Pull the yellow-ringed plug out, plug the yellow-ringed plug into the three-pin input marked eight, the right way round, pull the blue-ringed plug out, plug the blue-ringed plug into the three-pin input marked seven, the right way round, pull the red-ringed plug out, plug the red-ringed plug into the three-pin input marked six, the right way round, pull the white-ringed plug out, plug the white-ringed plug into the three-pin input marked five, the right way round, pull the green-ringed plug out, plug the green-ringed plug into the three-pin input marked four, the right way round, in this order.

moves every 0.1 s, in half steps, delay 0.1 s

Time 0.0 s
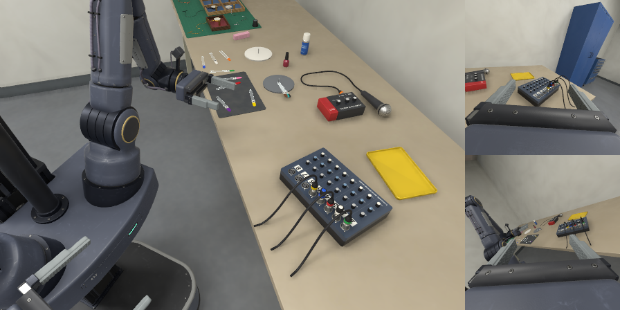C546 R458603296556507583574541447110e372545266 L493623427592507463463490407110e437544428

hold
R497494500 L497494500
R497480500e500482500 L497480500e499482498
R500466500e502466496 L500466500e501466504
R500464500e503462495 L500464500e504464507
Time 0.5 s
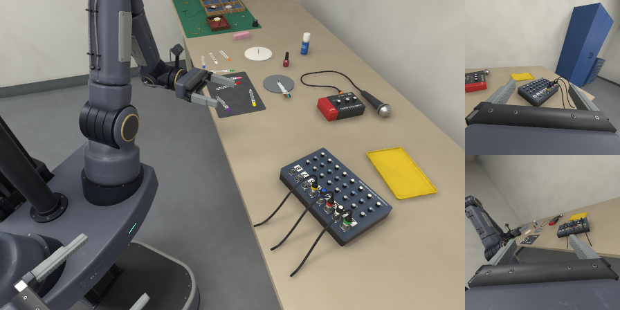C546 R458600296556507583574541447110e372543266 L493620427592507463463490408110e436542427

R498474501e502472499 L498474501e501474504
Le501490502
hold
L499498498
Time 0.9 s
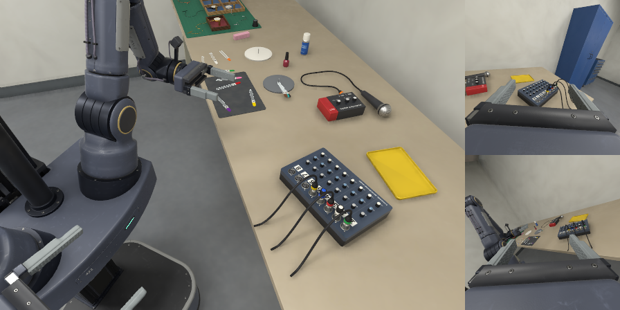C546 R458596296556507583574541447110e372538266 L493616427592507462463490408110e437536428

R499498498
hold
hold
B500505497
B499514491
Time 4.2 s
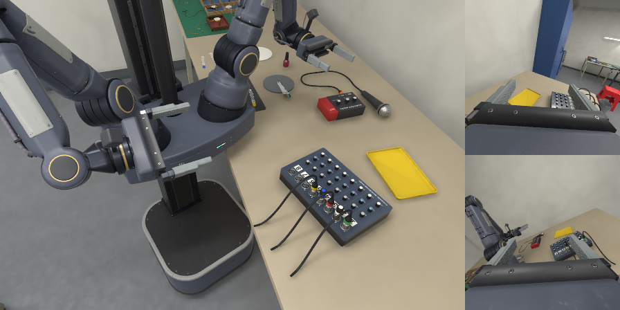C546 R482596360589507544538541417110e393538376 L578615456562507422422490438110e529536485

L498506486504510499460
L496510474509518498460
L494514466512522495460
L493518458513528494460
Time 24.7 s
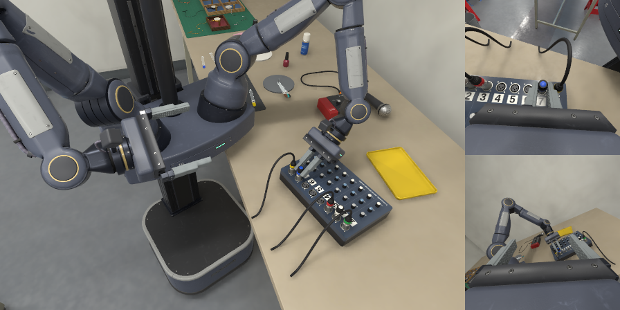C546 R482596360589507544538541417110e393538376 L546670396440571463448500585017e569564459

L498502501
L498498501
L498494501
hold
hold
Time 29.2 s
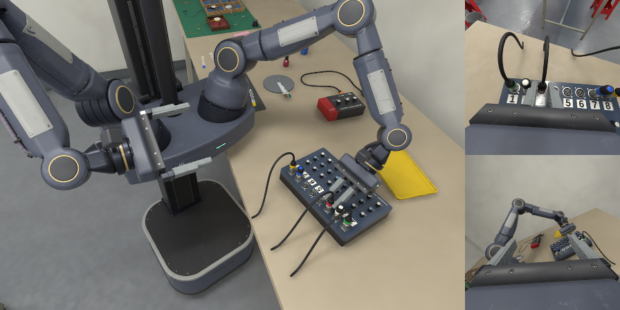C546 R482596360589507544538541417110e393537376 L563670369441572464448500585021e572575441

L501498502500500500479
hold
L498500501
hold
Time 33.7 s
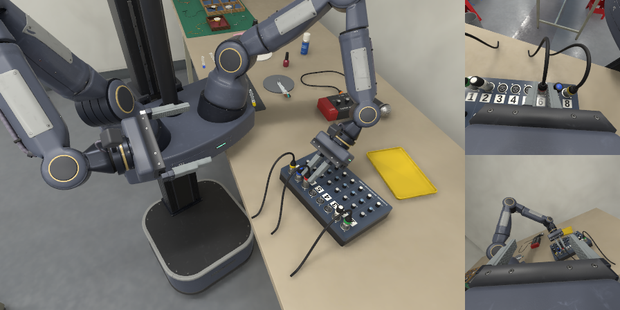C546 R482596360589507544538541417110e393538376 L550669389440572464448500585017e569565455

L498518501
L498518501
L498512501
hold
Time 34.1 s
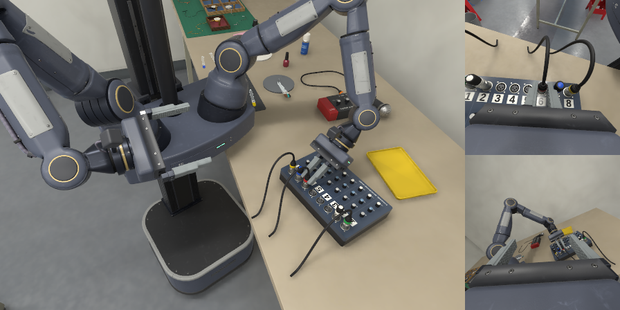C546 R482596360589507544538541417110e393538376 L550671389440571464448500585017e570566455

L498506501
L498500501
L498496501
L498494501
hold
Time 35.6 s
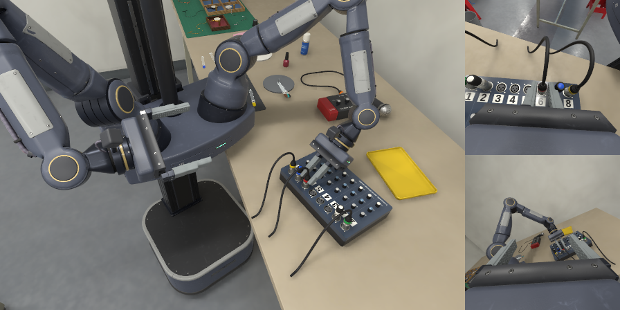C546 R482596360589507544538541417110e393538376 L550670389441572464448500585021e570565455

L515480511
L523470517
L528464518
L532466510
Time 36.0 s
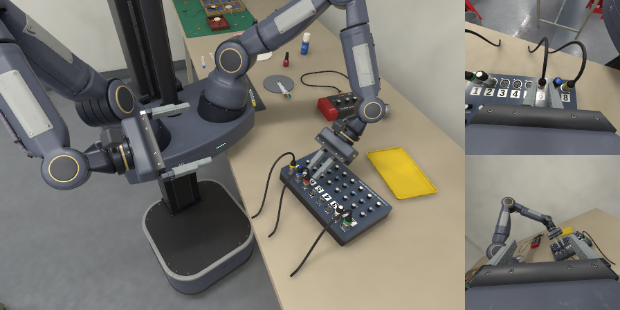C546 R482596360589507544538541417110e393538376 L555664392441572464448500585021e567562458

L531470500
L532482475
L533492453
L536498437
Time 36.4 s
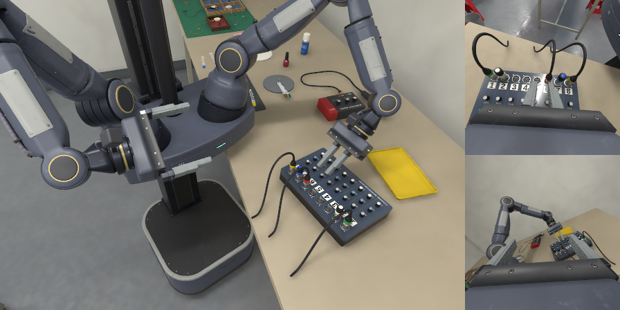C546 R482596360589507544538541417110e393538376 L562660389441572464448500585021e567562457

L539500432
L539502432
L533504434
L523506444
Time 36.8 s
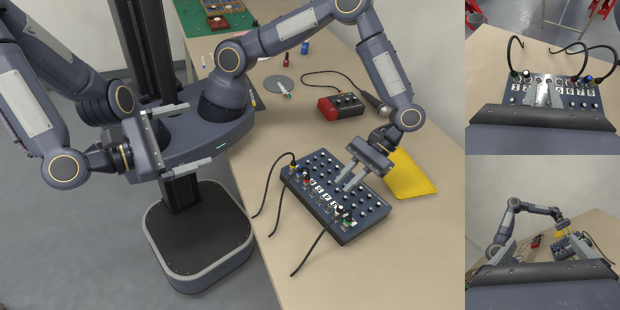C546 R482596360589507544538541417110e393537376 L572661372440572464448499586021e571571445

L513508457
L503508473
L494508490
L493506498
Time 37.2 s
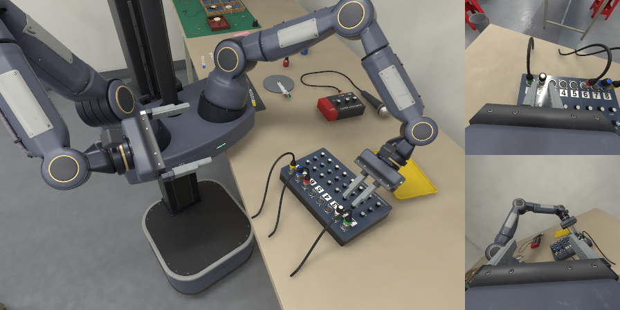C546 R482596360589507544538541417110e393537376 L573663366441572464448499586021e572575440

L494504500
hold
L497500500
hold
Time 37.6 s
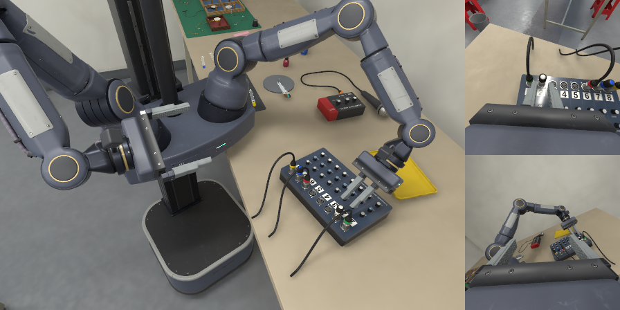C546 R482596360589507544538541417110e393537376 L572664365441572464448500585021e572576439

hold
L494502500
L490508498
L486514493
L484518490
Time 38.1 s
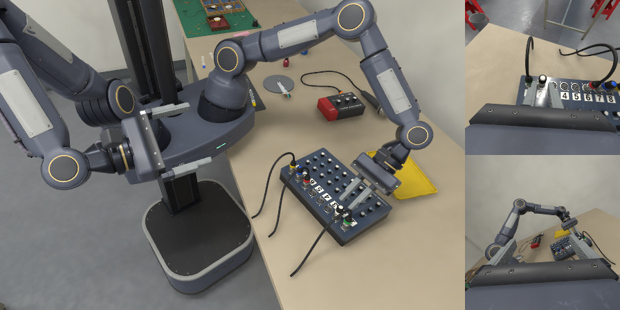C546 R482596360589507544538541417110e393537376 L571666364441572464448500585021e572577438

L481520490
L481518493
L486512496e506512500
L493506498e506510500
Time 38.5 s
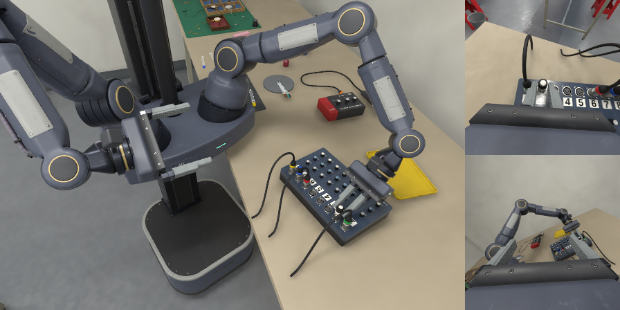C546 R482596360589507544538541417110e393538376 L567670362441572464448500586021e573579437

L497502500
hold
hold
L498498501498500501479
hold
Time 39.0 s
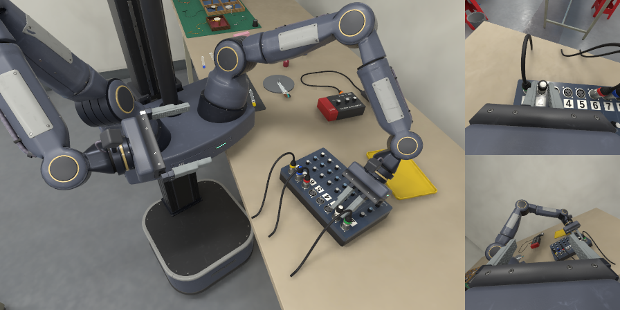C546 R482596360589507544538541417110e393537376 L567670362441572464448500585021e573579437

hold
hold
hold
hold
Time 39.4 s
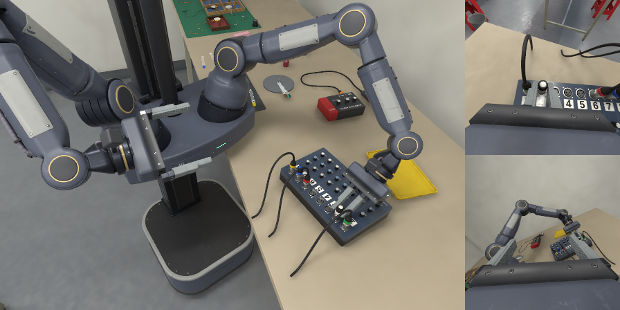C546 R482596360589507544538541417110e393537376 L567670362440571464448500585018e573579437

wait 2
L500496503
L501492502
L503482503
L503474503
L500476503
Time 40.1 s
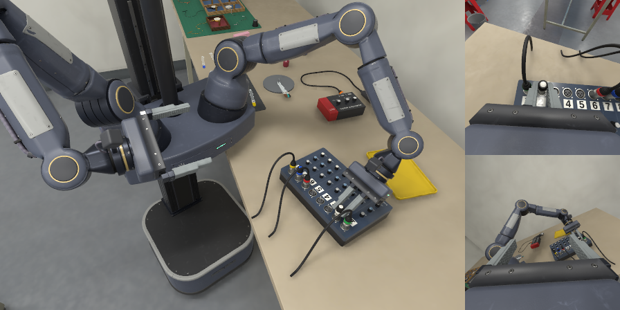C546 R483596359589507544538541417110e393537376 L567669362440571464448500585017e573579437

L500488503
hold
hold
hold
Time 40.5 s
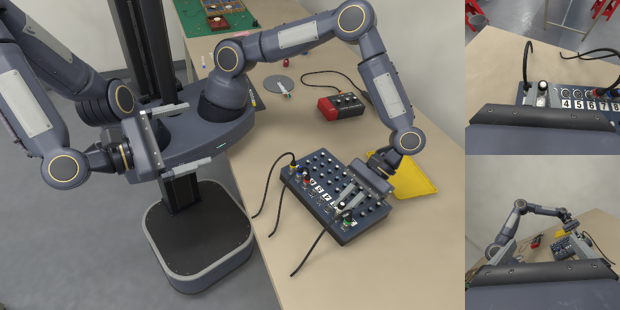C546 R482596360589507544538541417110e393537376 L567667362440571464448500585017e572577438

hold
L500492503
L500486503
L494480508
L487478516
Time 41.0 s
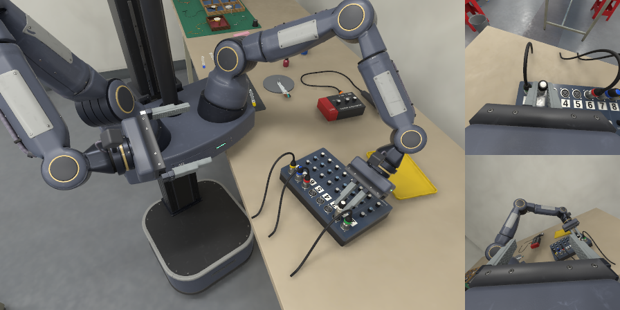C546 R482596360589507544538541417110e393537376 L567665363440572464448500585017e572575439

L477486535
L468494551
L463500564
L461502565
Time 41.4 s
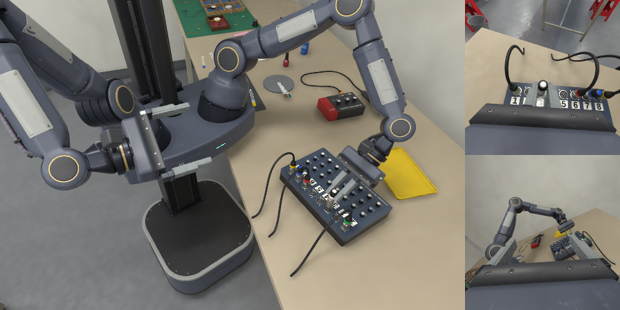C546 R482596360589507544538541417110e393537376 L561663373440572463448500585017e570568446

L463504558
L472504545
L485506526
L494508511
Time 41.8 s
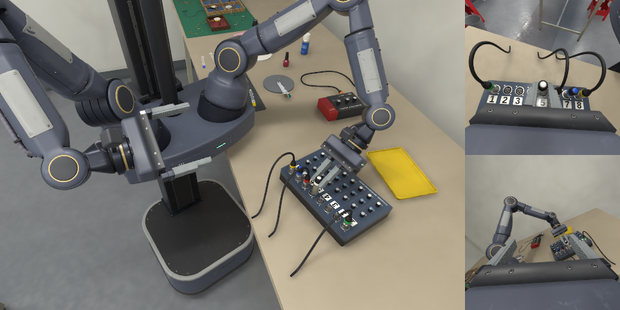C546 R482596360589507544538541417110e393537376 L555664382440571463448500585017e569565452

L497506503
L498502501
hold
L498500501
hold
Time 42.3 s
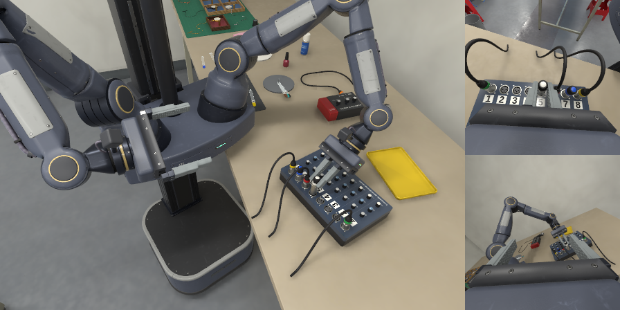C546 R482596360589507544538541417110e393537376 L555666382440571464448500585017e569565452

hold
L498502501
L498506501
L500508503
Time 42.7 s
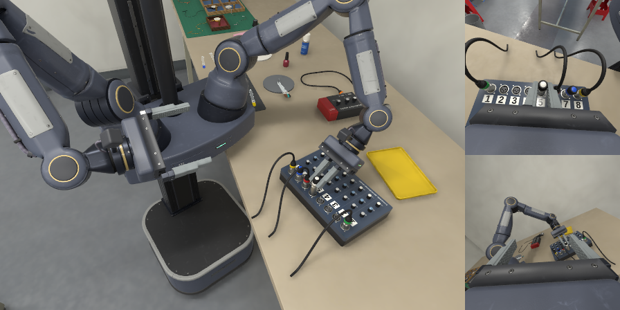C546 R482596360589507544538541417110e393537376 L554666382440571464448500585017e569566452

L500508503
L498504501
L498500501502500499500
hold
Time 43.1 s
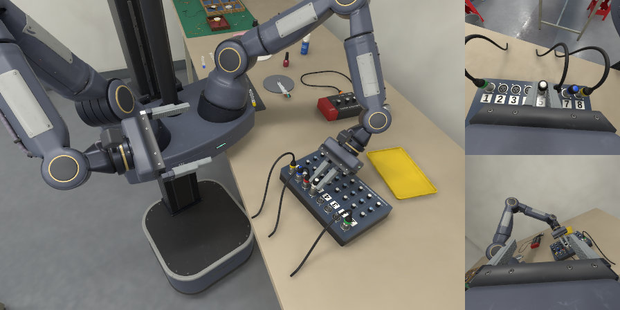C546 R482596360589507544538541417110e393537376 L555668382440572464448500585017e570567451

hold
L498506501
L498514501
L498516501
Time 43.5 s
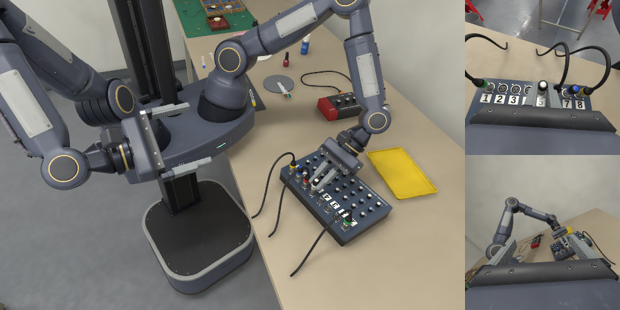C546 R482596360589507544538541417110e393537376 L555669382440572464448500585017e570567451

L498518501
L498518501
L498518501
L498512501
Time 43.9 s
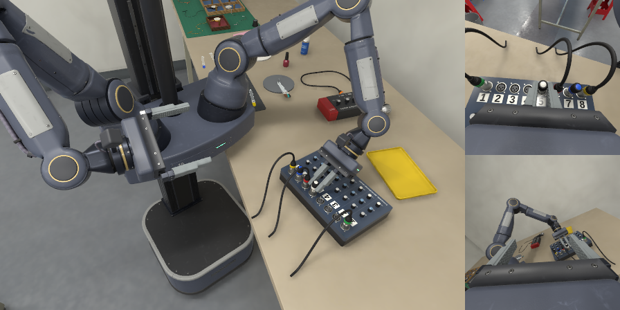C546 R482596360589507544538541417110e393537376 L555670382440571464448500585017e571569451

hold
L498506501
L498500501
L498498501
L498494501
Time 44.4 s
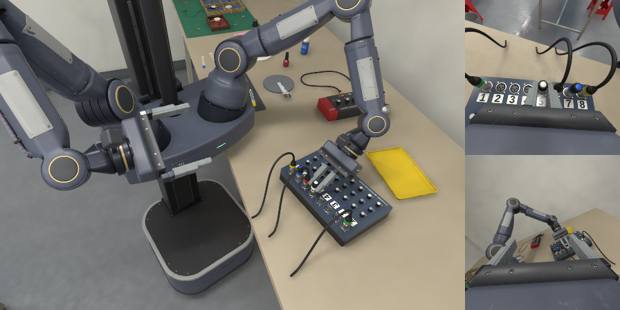C546 R482596359589507544538541417110e393538376 L555670382440571464448500585017e571569451

hold
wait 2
L498496501500500500510
L498496501500500500504
hold
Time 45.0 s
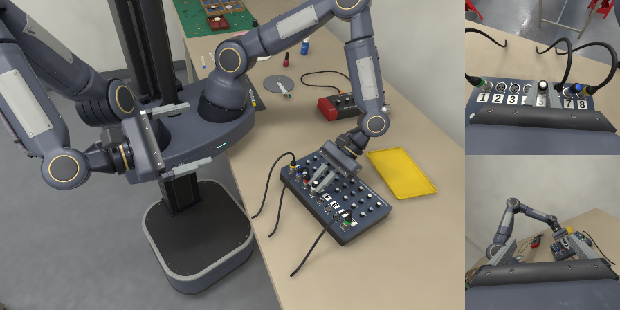C546 R482596360589507544538541417110e393537376 L554670382441572464448500585017e571568450

hold
hold
hold
hold
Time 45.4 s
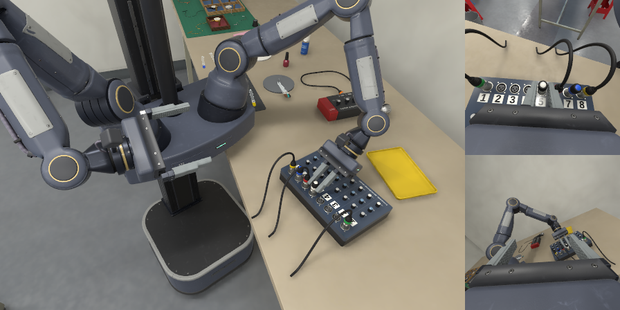C546 R482596360589507544538541417110e393537376 L554670382441572464448500585021e571568451

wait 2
L507490505
L515480511
L523470517
L528464518
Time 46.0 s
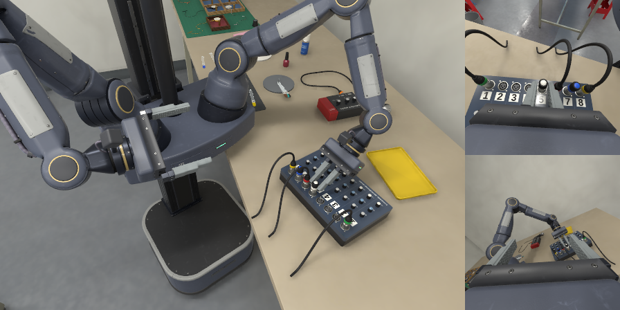C546 R482596360589507544538541417110e393537376 L556668383441572464448500585021e570567452

L530466511
L533472501
L533482477498500501500
L532492454
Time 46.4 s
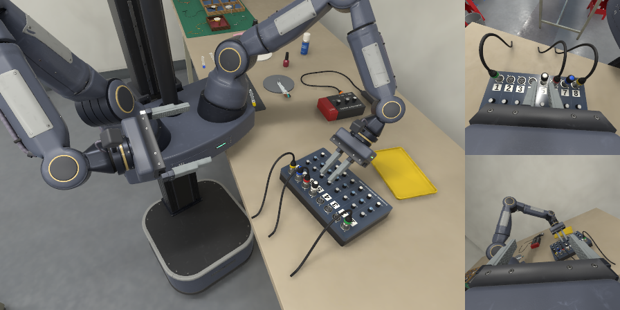C546 R482596360589507544538541417110e393537376 L564661385441572464448500585021e569565453

L536498437e520542462
L539500432498500501500e518546456
L538502431e514548449
L533504434
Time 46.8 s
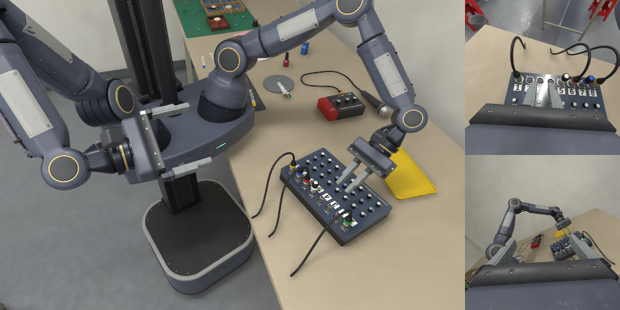C546 R483596360589507544538541417110e393537376 L573660371440571463448500585021e572574443

L524506445
L513508457498500501500
L502510475
L494510490
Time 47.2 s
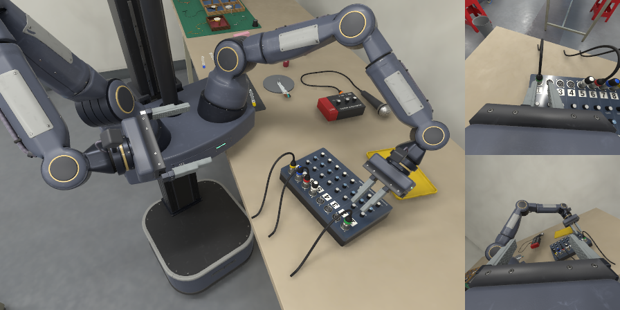C546 R482596360589507544538541417110e393537376 L578662360439570463448500586021e573582435

L492506497
L493502498
hold
L498500501
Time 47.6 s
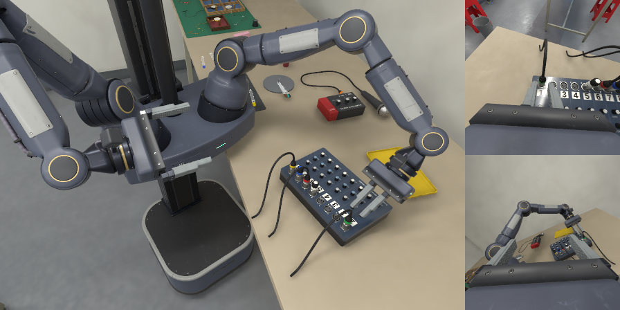C546 R482596360589507544538541417110e393537376 L577664358439570463448500586021e573582435

hold
hold
L494502500
L490508498
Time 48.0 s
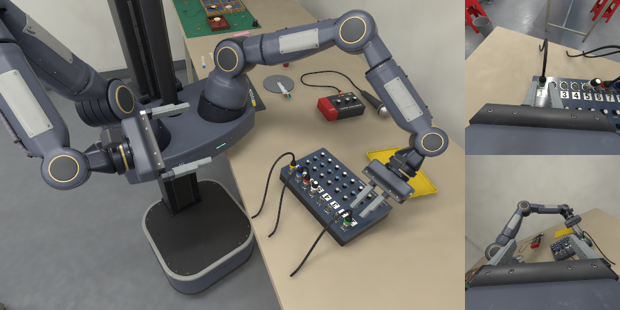C546 R482596360589507544538541417110e393537376 L577664358439570463448500585021e573582435

L486514493
L482518492
L481518490
L482516492
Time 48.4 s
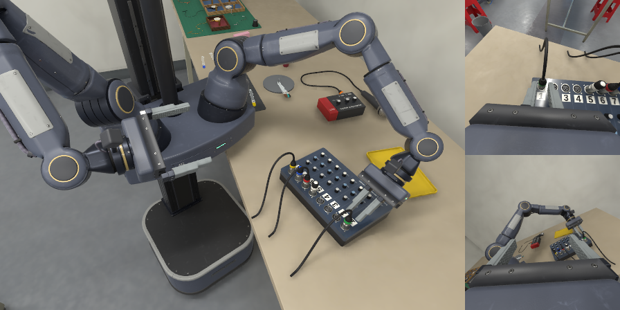C546 R482596360589507544538541417110e393537376 L574668357439570463448500586021e573584433

L485512495
L492506497
L497502500
hold
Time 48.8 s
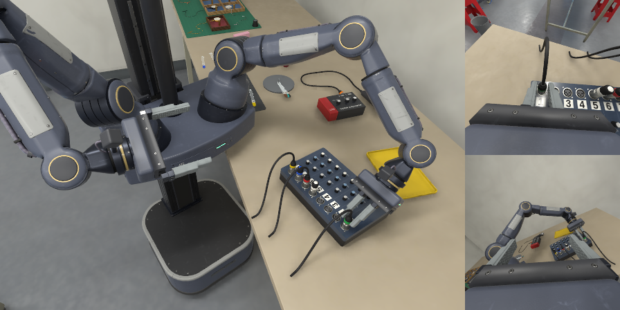C546 R482596360589507544538541417110e393537376 L571670355439570463448500586021e573585432

L498498501500500500479
L498498501
hold
hold
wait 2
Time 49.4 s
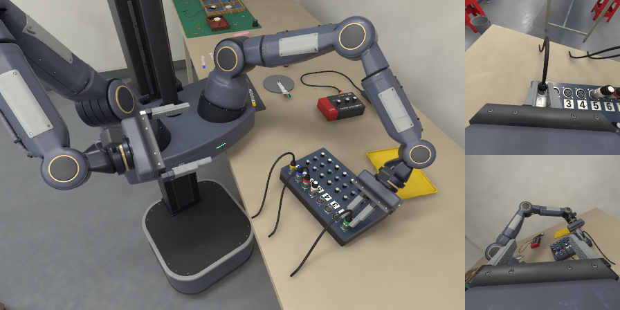C546 R482596360589507544538541417110e393537376 L571670355439570463448500586018e573585432

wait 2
L500496503
L500492503
L500482503
L500474503
L500476503
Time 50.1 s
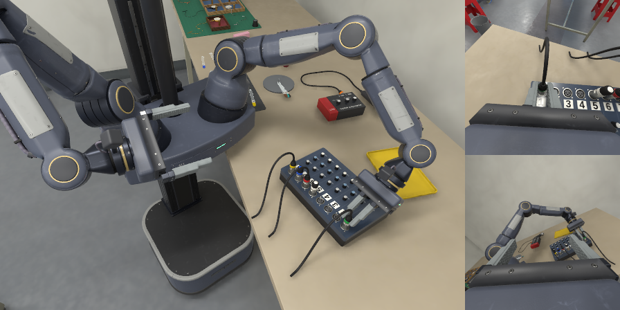C546 R483596359589507544538541417110e393537377 L571668355439570463448500585017e573583433

hold
hold
hold
L500492503500500500500
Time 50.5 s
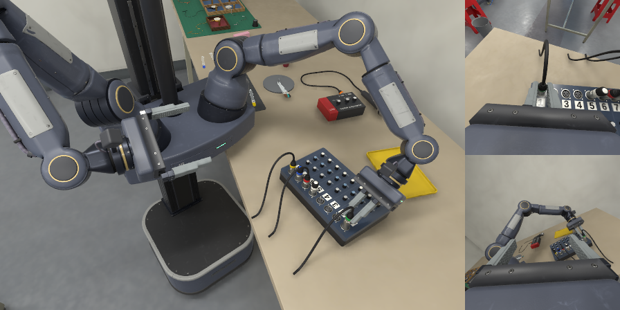C546 R482596360589507544538541417110e393537376 L571667355439570463448500586017e573583433

L500484503
L494480508
L487482519
L477486535
